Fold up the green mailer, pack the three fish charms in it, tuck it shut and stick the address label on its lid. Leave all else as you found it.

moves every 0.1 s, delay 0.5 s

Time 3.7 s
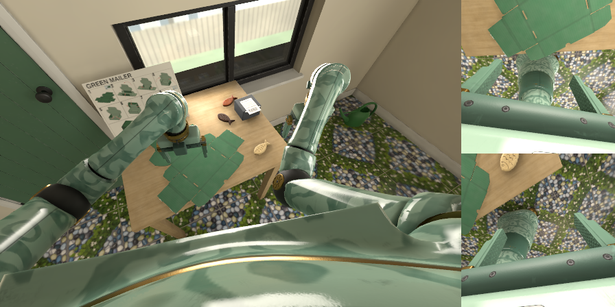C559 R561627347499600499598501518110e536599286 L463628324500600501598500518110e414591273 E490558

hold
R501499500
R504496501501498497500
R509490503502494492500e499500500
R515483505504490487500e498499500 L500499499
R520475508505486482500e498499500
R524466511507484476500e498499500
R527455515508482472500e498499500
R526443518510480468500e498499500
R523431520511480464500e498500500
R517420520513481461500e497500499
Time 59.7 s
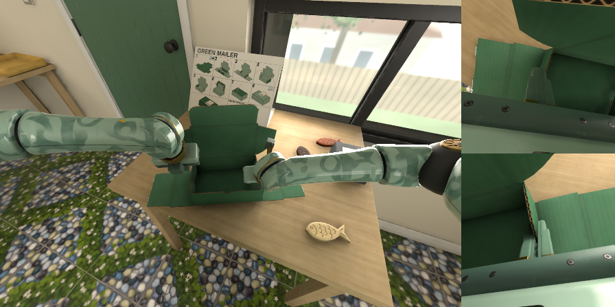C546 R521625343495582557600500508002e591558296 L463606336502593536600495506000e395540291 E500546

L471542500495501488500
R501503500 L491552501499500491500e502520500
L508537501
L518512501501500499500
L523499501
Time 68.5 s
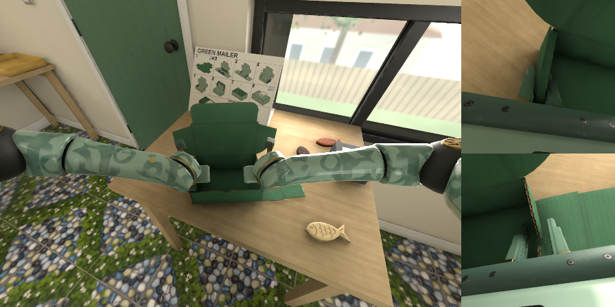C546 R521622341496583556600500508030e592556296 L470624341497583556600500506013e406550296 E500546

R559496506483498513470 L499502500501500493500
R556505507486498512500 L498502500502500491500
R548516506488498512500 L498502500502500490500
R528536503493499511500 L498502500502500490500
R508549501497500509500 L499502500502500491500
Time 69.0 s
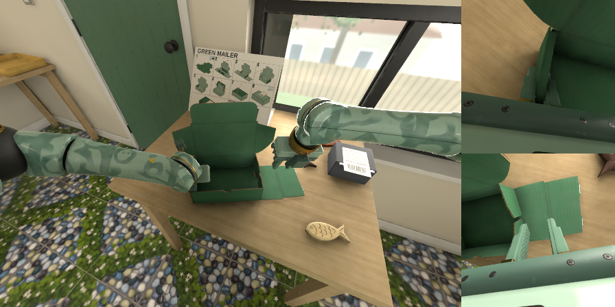C546 R540604335485596522599513510030e610543287 L469624341497582557600499507009e406550296 E500546

R491536500499500505500 L499501500501500494500
R482511499
R478499498 L500502500501500499500
R479498498e495496507 L500502500501500500500
R487499499 L501502500501500504500
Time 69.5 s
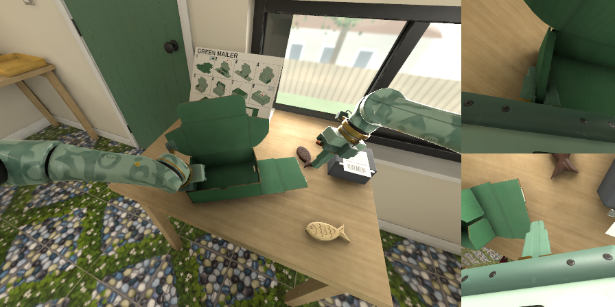C546 R565611339462593498592538507000e620549276 L469624341509581558598484507009e399552292 E500546

R494497500 L501502500501500507500
R491487499 L502502500500500508500
R484475499 L502502500500500509500e515497509
R477471499 L502502500500500508500
R474472498 L502502500500501508500
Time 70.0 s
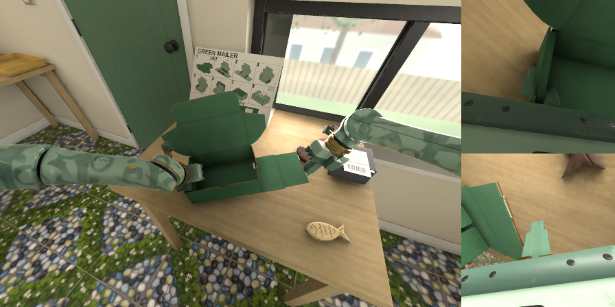C546 R557619338458591497591542506000e617553279 L469623341513581558598479507009e397553291 E500546

R471475498
R469477498 L501502500501500502500
R468481498
R469486498
R471491498
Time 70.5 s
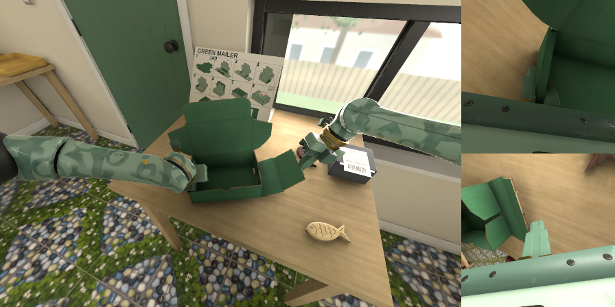C546 R550610338458591497591542506000e616549281 L469623341500582557600495508009e404551295 E500546

R474494498
R484497499
hold
R499500500
hold
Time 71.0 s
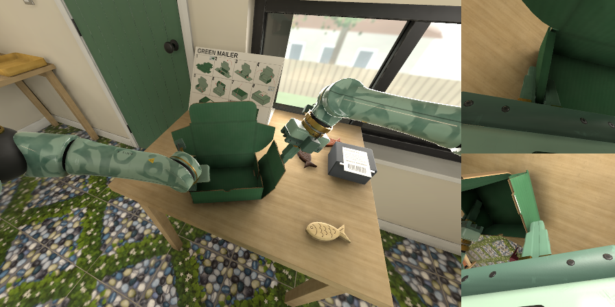C546 R534600336459591497591541506000e609544288 L469623341496582557600500507009e406550296 E500546

R499500500501500501510
R496497504503501501500
R491495507505502501515
R489499507507503501500
R491505504507504500513
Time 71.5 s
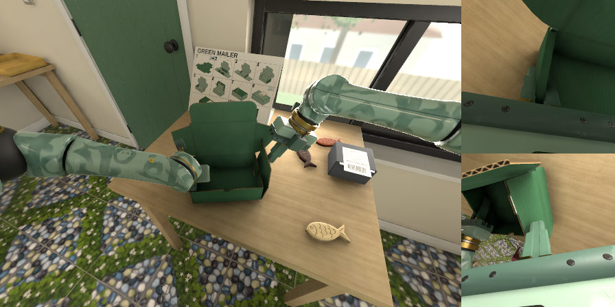C546 R527598336458591497591542506000e605543290 L469623341496582557600500507009e406550296 E500546

R493508503507504499500
R492509503507503499510
R492511503507503499500
R492512503507503499515
R491513503507503498500
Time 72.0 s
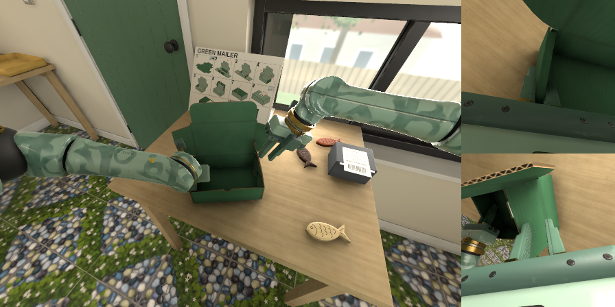C546 R524597338457590504590542507024e605544291 L469623341496582557600500508009e406550296 E500546

R490512503507503498503
R492513504507503499500
R495514504507503499500
R497515504507503497500e496505502
R498515503507503496496e494504503
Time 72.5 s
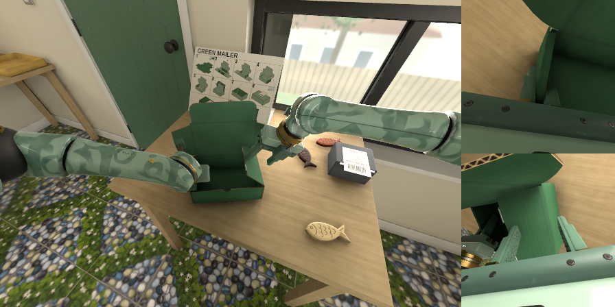C546 R519603340460589520592540507061e604546291 L469623341496582557600500508009e406550296 E500546

R499513504508502493500
R500512504508502490496
R500510503507502488500
R500510503507502489495
R502510504507501489500
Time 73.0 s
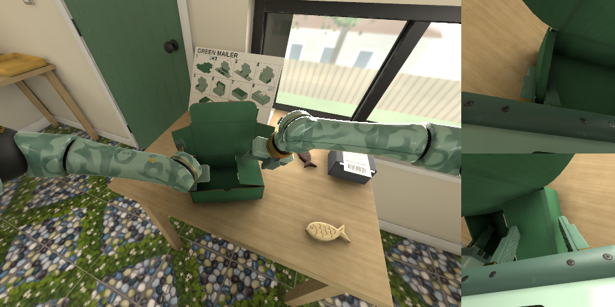C546 R516610342464587533593536507063e601550293 L469623341496582557600500508009e406550296 E500546

R502510504506501489493
R503509503506501489500
R503509503506501488495
R505509503505500488500
R506507502504500489488
